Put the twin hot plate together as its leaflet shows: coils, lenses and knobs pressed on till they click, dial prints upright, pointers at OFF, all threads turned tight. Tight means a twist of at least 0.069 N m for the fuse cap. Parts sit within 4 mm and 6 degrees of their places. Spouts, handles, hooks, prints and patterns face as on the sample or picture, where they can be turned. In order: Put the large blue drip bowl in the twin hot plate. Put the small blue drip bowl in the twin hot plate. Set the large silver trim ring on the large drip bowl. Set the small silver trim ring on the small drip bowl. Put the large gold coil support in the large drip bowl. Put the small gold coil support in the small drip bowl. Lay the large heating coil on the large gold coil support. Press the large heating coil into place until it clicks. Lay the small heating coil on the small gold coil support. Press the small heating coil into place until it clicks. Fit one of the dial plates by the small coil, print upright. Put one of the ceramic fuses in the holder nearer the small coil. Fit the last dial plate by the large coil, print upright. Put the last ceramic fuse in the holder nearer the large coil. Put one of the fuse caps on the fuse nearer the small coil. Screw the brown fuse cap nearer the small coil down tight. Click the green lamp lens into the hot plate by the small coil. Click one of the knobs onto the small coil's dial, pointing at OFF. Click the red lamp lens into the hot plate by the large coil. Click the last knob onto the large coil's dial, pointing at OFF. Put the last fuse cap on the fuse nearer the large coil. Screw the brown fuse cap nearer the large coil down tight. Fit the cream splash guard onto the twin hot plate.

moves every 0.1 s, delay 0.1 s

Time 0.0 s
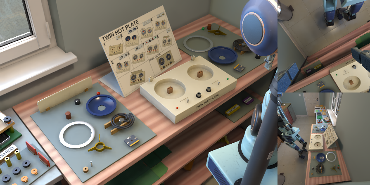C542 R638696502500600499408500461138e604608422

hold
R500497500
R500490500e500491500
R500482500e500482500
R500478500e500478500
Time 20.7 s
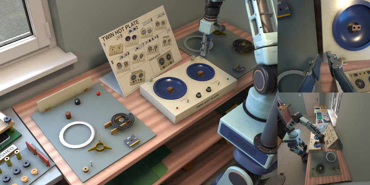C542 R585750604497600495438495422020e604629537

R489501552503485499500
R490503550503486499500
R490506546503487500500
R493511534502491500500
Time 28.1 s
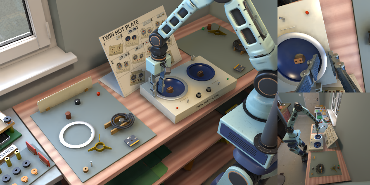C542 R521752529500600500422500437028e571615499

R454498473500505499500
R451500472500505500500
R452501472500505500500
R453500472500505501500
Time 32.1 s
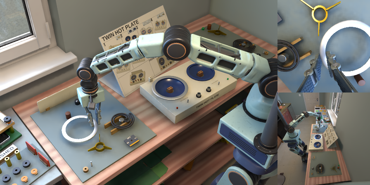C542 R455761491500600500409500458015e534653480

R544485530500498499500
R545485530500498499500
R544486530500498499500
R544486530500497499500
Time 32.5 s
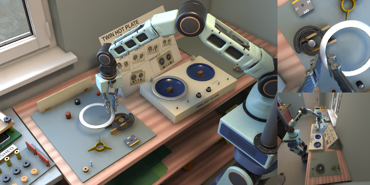C542 R473754504500600500411500455015e545635486

R544487530
R545488531500498499500
R544490531500497499500
R545492531500497499500
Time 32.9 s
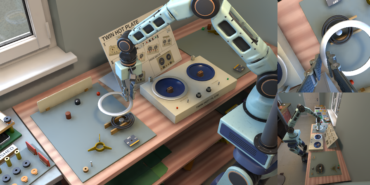C542 R492748517500600500412500452015e557623492

R545495530500498499500
R545497531500498499500
R545498531500498499500
R545499531500498500500
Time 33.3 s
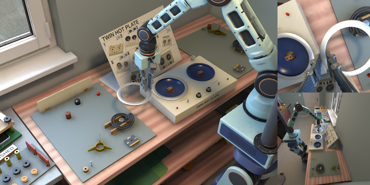C542 R512746530500600499414500449015e568616497

R545500531500497500500
R545500531500497499500
R545500531500498499500
R545500531501498500500
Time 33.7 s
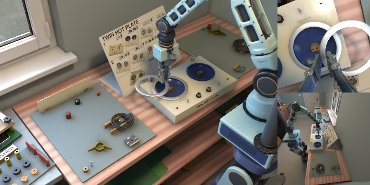C542 R532745543500600499416499445015e578612503

R545500531501498500500
R546500531500497499500
R545500531
R544500531500498500500
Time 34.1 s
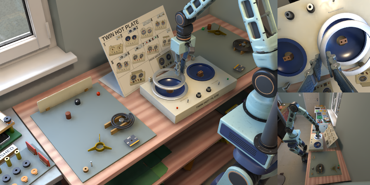C542 R551745557500600499418500442015e587611508

R544499531501498500500
R546499532501497500500
R546500532500497499500
R544502530500498499500
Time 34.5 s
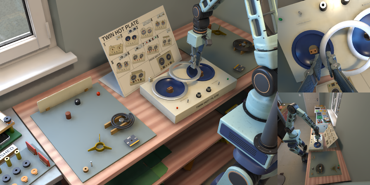C542 R571745570500600499421499439015e596611514

R540505527500498500500
R532509521
R519514513
R505515505501499499500
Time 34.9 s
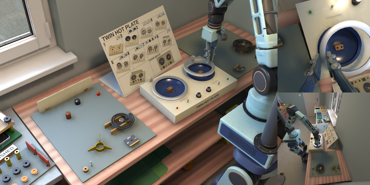C542 R587747580499600498422499437015e603615522

R500510500
hold
hold
hold
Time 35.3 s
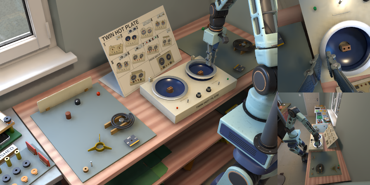C542 R590752583500600499423500436015e603617524

R499504500
R499508499
R499509500501500500500
R499507500
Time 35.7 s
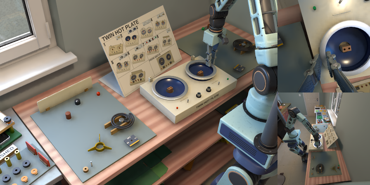C542 R590754582500600499423500436015e602618525

R500504500
R500502500
hold
hold
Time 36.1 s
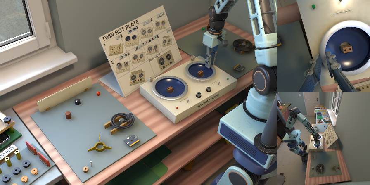C542 R589755582500600500423500436015e602618526

R500501500500500500510
R500501500500500500506
hold
hold
R500496500
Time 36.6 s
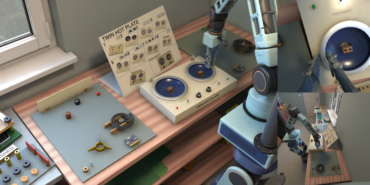C542 R589756582500600500423500436021e602618526

R500489500
R500480500
R500471500
R500469501
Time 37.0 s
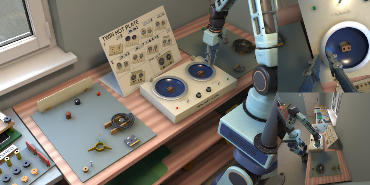C542 R589751582500600500423500436021e603616524

R499475501
R499486500
R500494500
hold
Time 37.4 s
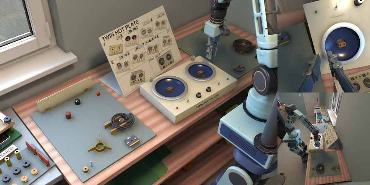C542 R589741583500600500423500436022e604612518

hold
hold
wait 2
B500496500
B499488500
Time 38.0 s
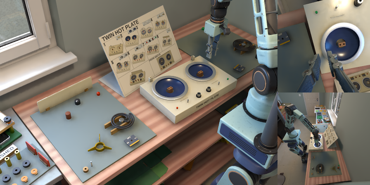C542 R589740583500600500423500436021e604612518

B499480500
B499474500
B499470500
B498470500
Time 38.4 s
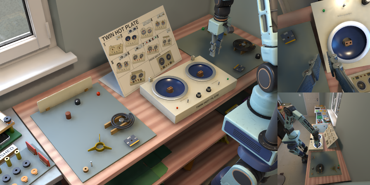C542 R595740587500600500423500436022e610612522

B498471500
B499475500
B500482500
B500491500
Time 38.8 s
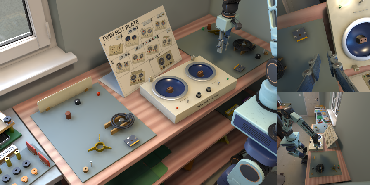C542 R605740594500600500423500436022e620612530

hold
hold
hold
hold
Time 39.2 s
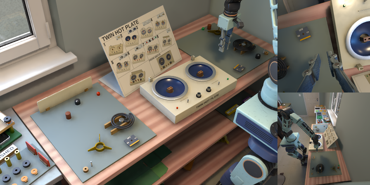C542 R607740596500600500423500436022e622612531

hold
R502501509501500501497
R504502519502500502500
R507503533503500503500
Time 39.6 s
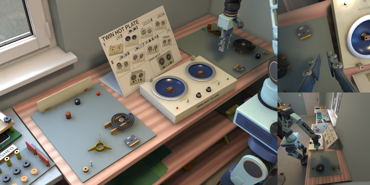C542 R608741598499600501423500436018e622612532

R510504543504500503500
R511505549505501504500
R511505551505501504500
R511504551505500504500
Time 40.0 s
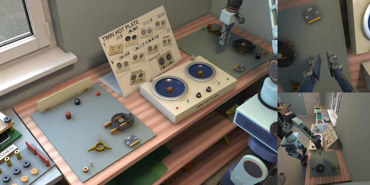C542 R612743617494600507422500437018e625618541

R511504552506500505500
R512505551506501505500
R512505551506501504500
R511505552506501504500
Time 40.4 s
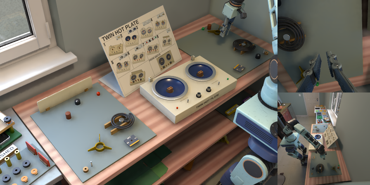C542 R617745639488598513422499437018e631629552

R511504551506501504500
R511504551506500504500
R511505551506500504500
R510509547506500504500
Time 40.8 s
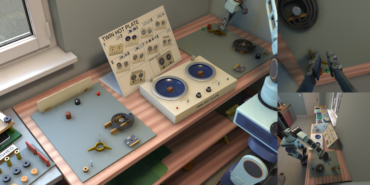C542 R622747661482596520422499438019e636645563

R509513540505501504500
R505516524
R501517509
R499509502502500500500
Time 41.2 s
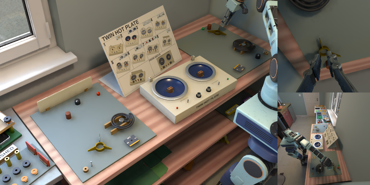C542 R625753674479595524421498438019e640667571

R500503501
hold
hold
R499508500
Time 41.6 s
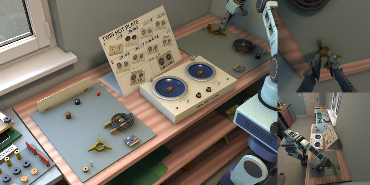C542 R625755675479594526421499438018e640667571

R500516499
R500524499
R500524500
R500521500
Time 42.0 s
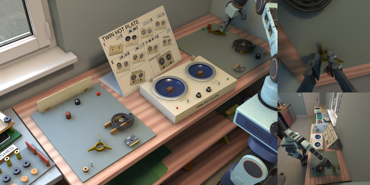C542 R625762674479594526421499438019e640670571

R500514500
R500506500
hold
R500500500
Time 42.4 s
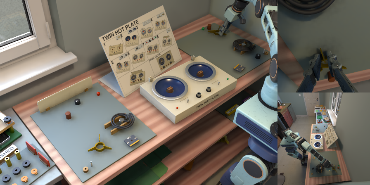C542 R625767674479594526421499438018e640674572

hold
R500500500500500500482
R500500500
hold
hold
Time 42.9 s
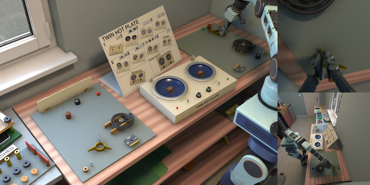C542 R625767674479594526421499438003e640674572

hold
hold
R500499500
R500493500
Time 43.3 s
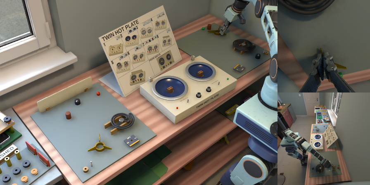C542 R625767674479594526421499438002e640674572

R502485498
R510478489
R519476478
R527480467
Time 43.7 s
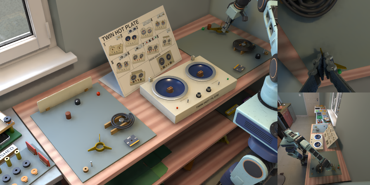C542 R628760671479594526421500438002e641666571

R532486461
R534489458
R535489457
R534488457
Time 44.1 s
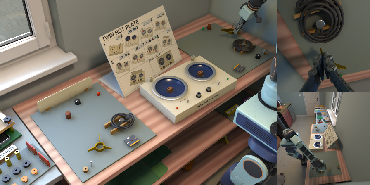C542 R641754655479594527421500438002e650645561

R533489459
R535489459
R535489459
R534489459
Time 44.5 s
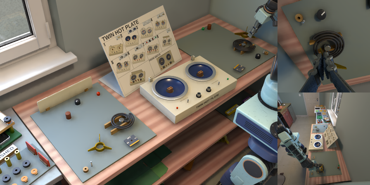C542 R656748637479594527421500438002e660631549

R532489461
R525491470
R517494480
R508498490
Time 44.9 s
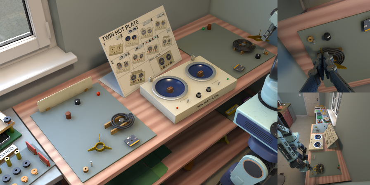C542 R668744622478594527421499438002e667622537

R503500496
hold
hold
hold
B500505500
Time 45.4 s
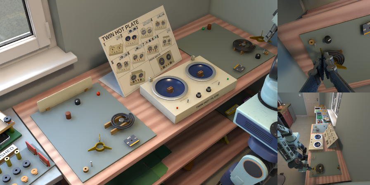C542 R670744620478594526421499438002e667621536

B500512500
B500520500
B500526500
B500530500
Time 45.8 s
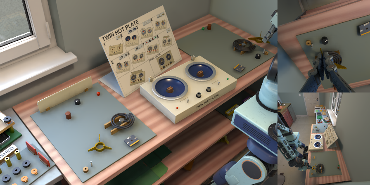C542 R666744618478594526421499438002e664621533

B500531500
B500529500
B500525499
B499519499
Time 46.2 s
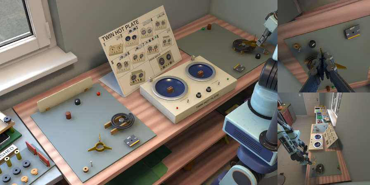C542 R656744609478594526421499438002e654621525

B499511500
hold
hold
hold
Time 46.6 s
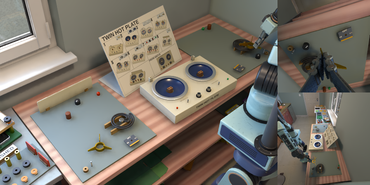C542 R652743605478594526421499438002e650621521

hold
hold
hold
R491500495500498500500
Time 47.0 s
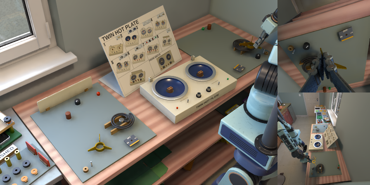C542 R652744606478594526421499438002e650621521

R481500488500495500500
R468499481500491500500
R458499475500488500500
R453500472500487500500
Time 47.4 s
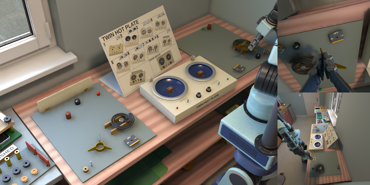C542 R644744601476594525426499433002e648619519

R452500471499486500500
R451500471499486501500
R451500471500486501500
R451500471500487501500
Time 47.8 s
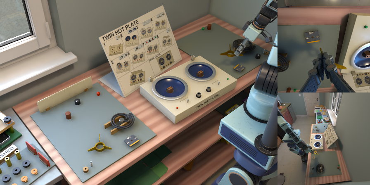C542 R621743587472594519443499418002e642613514

R451499471499486500500
R451499471499486500500
R452500471500487501500
R453500471500487501500
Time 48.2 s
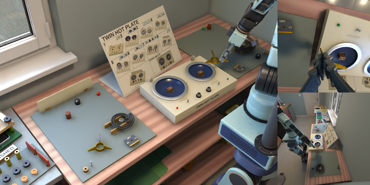C542 R600743575469594513461499408002e636609511

R452500471499486501500
R451500471499486500500
R452500472500487500500
R453499471500487501500
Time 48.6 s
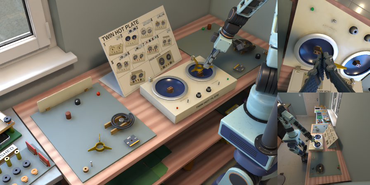C542 R581743564467594507478499403002e629608510

R453499471500487501500
R452500471500487501500
R452501472500487501500
R456505474499488500500
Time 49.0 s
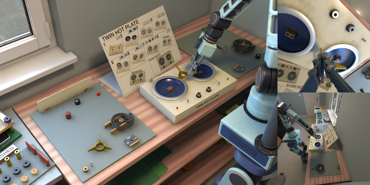C542 R558743550466594499500499400002e620607510

R464509479499490500500
R479513488500494501500
R494514496
R501510500
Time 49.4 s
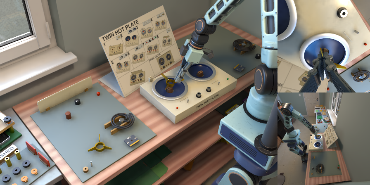C542 R546747542466594495512499401002e612610515

hold
R500500500
hold
R500500500
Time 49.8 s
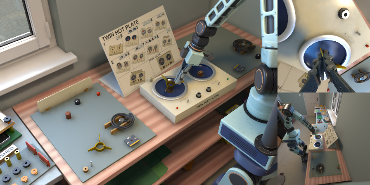C542 R546749542466594495512499401002e612611517

R500504500
R500508500501499500500
R500508500
R500508500
